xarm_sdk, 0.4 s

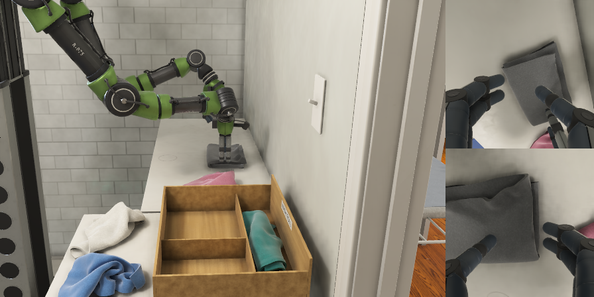R 614 68 51, 1 13 -99, -7 -99 -13, 61, tips 0 -40 146, 12 38 147, -12 39 147. L 590 249 133, 6 -3 -100, 86 -50 7, 40, tips 0 29 145, 12 -28 147, -12 -28 147. Base. Camera 494 -1484 602, 7 94 -32, 100 -7 1
right.set_servo_cartesian([613.6, 68.3, 50.7, -172.7, -0.2, -3.9])
right.set_gripper_position(413)
right.move_thumb(0.0, -39.9, 145.7)
right.move_index(11.5, 38.5, 146.8)
right.move_middle(-11.5, 38.6, 146.8)
left.set_servo_cartesian([590.5, 249.0, 132.6, 175.8, -0.1, 60.0])
left.set_gripper_position(268)
left.move_thumb(0.0, 28.9, 145.4)
left.move_index(11.5, -28.2, 146.8)
left.move_middle(-11.5, -27.6, 146.9)
base.move(0.0, 0.0, 0.0)

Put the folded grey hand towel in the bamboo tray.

right.set_servo_cartesian([613.8, 64.2, 38.2, -173.2, 0.0, -3.2])
right.set_gripper_position(415)
right.move_thumb(0.0, -40.1, 145.7)
right.move_index(11.5, 38.8, 146.8)
left.set_servo_cartesian([590.6, 249.0, 132.4, 175.8, 0.0, 60.0])
left.set_gripper_position(267)
left.move_thumb(0.0, 29.0, 145.4)
left.move_index(11.5, -27.5, 146.7)
left.move_middle(-11.5, -27.7, 146.9)
